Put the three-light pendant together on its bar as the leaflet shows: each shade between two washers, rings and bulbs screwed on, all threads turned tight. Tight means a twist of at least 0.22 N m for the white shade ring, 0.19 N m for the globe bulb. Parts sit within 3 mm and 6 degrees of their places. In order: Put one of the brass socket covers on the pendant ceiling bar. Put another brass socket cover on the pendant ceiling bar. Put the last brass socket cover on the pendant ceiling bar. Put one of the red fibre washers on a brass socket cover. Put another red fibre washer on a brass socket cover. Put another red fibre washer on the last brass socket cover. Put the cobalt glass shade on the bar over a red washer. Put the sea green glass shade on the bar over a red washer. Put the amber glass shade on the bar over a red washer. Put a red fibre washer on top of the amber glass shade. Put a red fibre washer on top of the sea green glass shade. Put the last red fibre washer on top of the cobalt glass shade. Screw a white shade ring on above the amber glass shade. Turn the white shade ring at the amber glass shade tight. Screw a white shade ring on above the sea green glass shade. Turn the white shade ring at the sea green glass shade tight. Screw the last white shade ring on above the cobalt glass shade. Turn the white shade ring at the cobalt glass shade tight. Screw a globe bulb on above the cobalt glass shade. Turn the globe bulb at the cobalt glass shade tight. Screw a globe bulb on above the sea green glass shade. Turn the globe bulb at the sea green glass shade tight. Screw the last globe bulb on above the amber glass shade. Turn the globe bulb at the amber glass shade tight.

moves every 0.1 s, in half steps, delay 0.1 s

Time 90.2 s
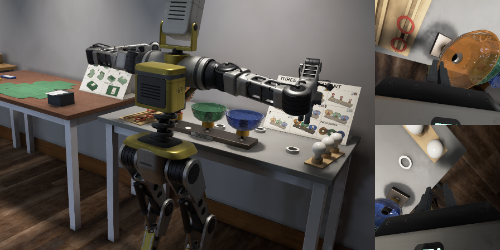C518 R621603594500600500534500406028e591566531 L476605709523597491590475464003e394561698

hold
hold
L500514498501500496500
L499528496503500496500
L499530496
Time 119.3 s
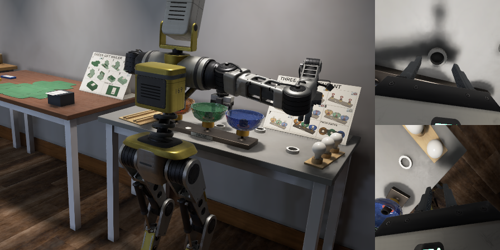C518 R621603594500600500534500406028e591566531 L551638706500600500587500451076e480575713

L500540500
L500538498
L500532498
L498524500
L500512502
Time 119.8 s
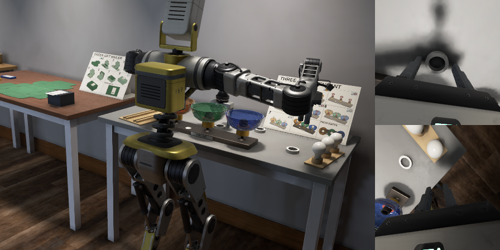C518 R621603594500600500534500406028e591566531 L551647706500600500587500451076e481580712

hold
L500500500
L500500498500502500473
hold
L500500500
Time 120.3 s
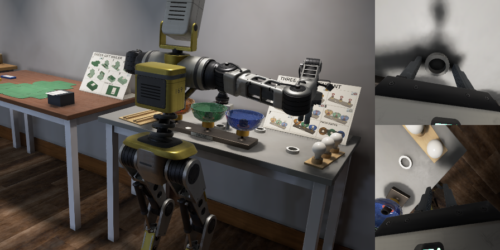C518 R621603594500600500534500406028e591566531 L551648706500600500587500451076e481580711

hold
hold
L500500500500500500493
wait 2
L500474500500498500490
L500444500
L498416502500496500500e492452515
L493402503500492500500
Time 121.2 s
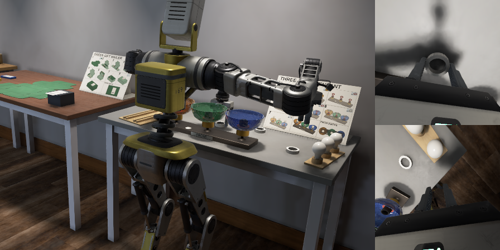C518 R621603594500600500534500406028e591566531 L551645706500600500587500451055e480578712

L491394507500484500500
L484398510500472502500
L471418516500448502500
L458444522500426500500
L450466521500416500500e453482517
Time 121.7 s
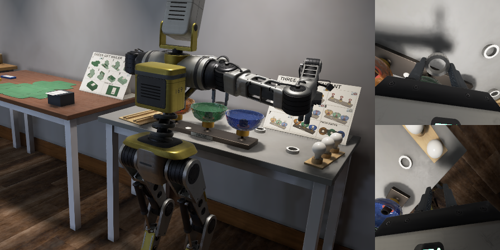C518 R621603594500600500534500406028e591566531 L547617708500600500596500473055e476565716

L447480514498412502500e453484515
L446486506498410502500
L445486500500408500500
L446484496500408500500
L446484494500408502500
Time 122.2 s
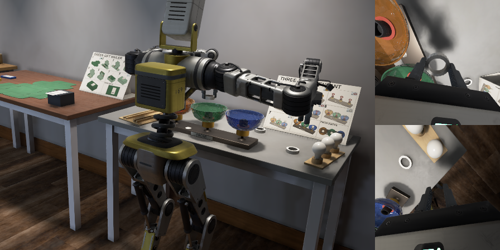C518 R621603594500600500534500406028e591566531 L535611711500600500589500545055e462562720

L445484492498408502500
L445484490500410500500e447488504
L445484488500410500500
L446484486498408502500
L446484484498408502500
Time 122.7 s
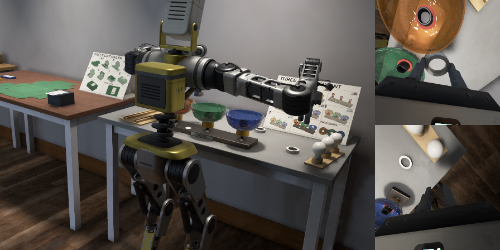C518 R621603594500600500534500406028e591566531 L518606709501600501516499599055e448560722

L444484483500408500500
L448488484500408500500
L452494485498410500500
L458500485498410502500e459492492
L462508486500408502500
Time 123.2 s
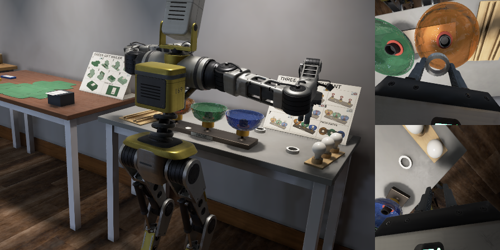C518 R621603594500600500534500406028e591566531 L504602704501600500436500577055e434560720

L467516489500408500500
L473524492500410500500
L479532495500410500500
L484536496500412500500
L490536497498426500500
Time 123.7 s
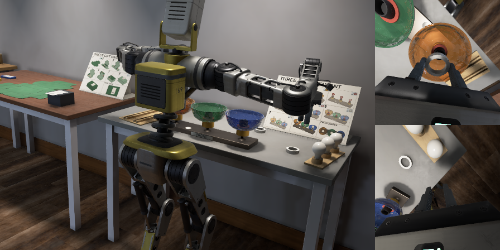C518 R621603594500600500534500406028e591566531 L496607702500600500400500502055e426561718

L498530500500446500500e492506499
L500518500500472500500
hold
L498500500500498500500
hold
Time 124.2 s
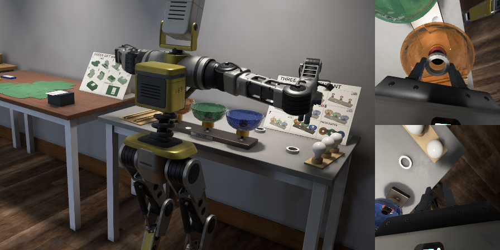C518 R621603594500600500534500406028e591566531 L495614701500600500408500462055e424563718

hold
L502518500500500500504
L502538498
L500540498
L500532500
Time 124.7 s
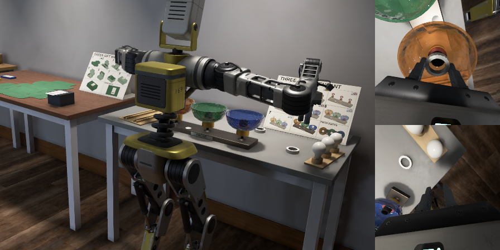C518 R621603594500600500534500406028e591566531 L495618701500600500408500461055e424564718

L500526500
L500520500
hold
L502502500
hold
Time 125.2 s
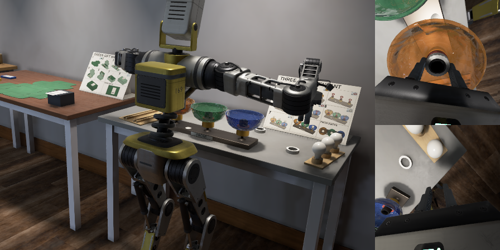C518 R621603594500600500534500406028e591566531 L494624701500600500408500461055e424567717

hold
L502502500500550498500
L500502500500598498500
L500502500500618500500e498492502
L500502500500620500500
L500502500500620498500
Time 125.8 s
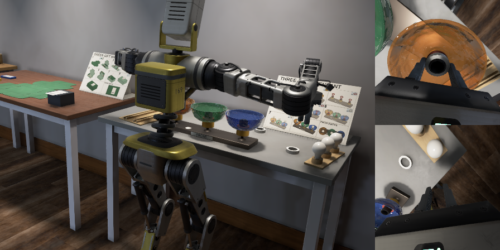C518 R621603594500600500534500406028e591566531 L494624701500600500404500528055e424566717

L500502500500620500500
L500502500498618500500e500494500
L500502500498618500500
L500502500500620500500
L502502500500620500500
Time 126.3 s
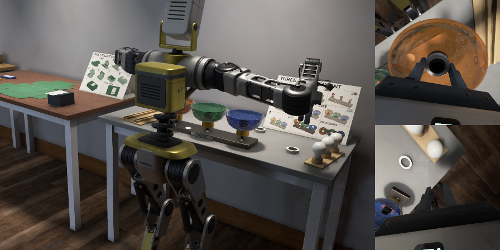C518 R621603594500600500534500406028e591566531 L494624701500600500483500598055e424565717

L502502500498618500500e504496501
L502502500498618500500
L502502500500618500500
L502502500500618500500
L502502500500620500500e500490502
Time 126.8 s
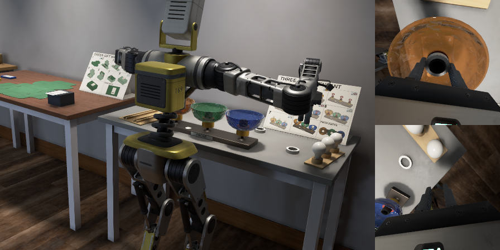C518 R621603594500600500534500406028e591566531 L494624702500600500580500560055e424565717

L502502500500620500500
L502502500500618500500
L502502500500618500500
L502502500500618500500
L502502500500618500500
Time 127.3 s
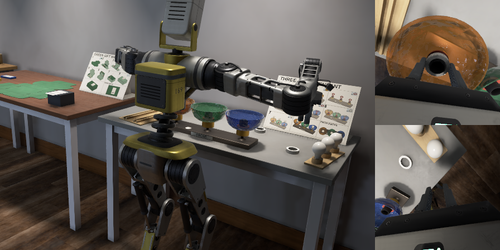C518 R621603594500600500534500406028e591566531 L494624702500600500589500454055e424564718

L502502500500620500500e504494501
L502502500500612500500
L502502500500570500500
hold
hold
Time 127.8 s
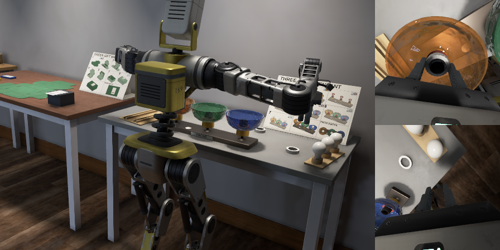C518 R621603594500600500534500406028e591565531 L494624701500600500524500403055e425563718

L500500500500500500500
hold
hold
L502500500500498500511
hold
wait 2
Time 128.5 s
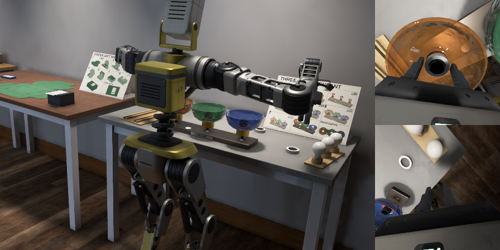C518 R621603594500600500534500406028e591565531 L495624701500600500523500403066e425563718

L498500500500492500500
L498500500500454500500
L498500502500410500500
L500500502500390500500e502496500
L500500500500386500500
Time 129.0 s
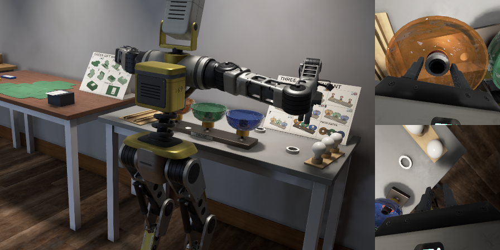C518 R621603594500600500534500406028e591565531 L494624702500600500563500422066e424564718

L500500498500386500500
L498500500500386502500
L500500500500384502500
L500500500500384500500
L500500500500386500500e498498500
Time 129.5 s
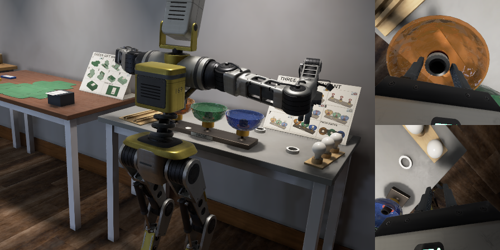C518 R621603594500600500534500406028e591566531 L494624701499600500600501508066e425564718

L500500500500386500500
L502500500500386500500
L500500500500386500500
L500500500500386500500
L500500500500386500500e498500500
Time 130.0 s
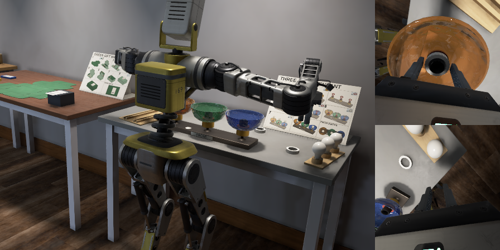C518 R621603594500600500534500406028e591566531 L494624702500600500531500595066e424565717

L500500500500384502500
L500500500500384502500
L500500498500386500500
L500500498500386500500e500500500
L500500500500386500500
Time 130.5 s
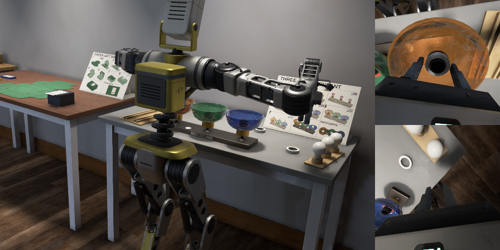C518 R621603594500600500534500406028e591566531 L494624701500600500432500573066e424566717

L500500502500386500500
L500500500500386500500
L500500500500392500483
L500500500500432500500e500496500
hold
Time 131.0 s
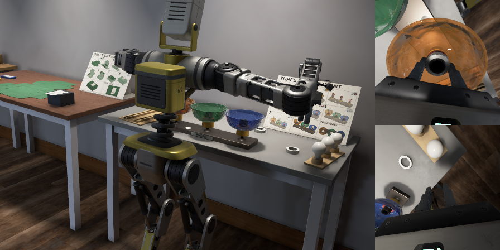C518 R621603594500600500534500406028e591566531 L494624701500600500402500481055e424568717

hold
L500500500500508498493
L500500500500548498504
L500500500500590500500
L502500500500610498500
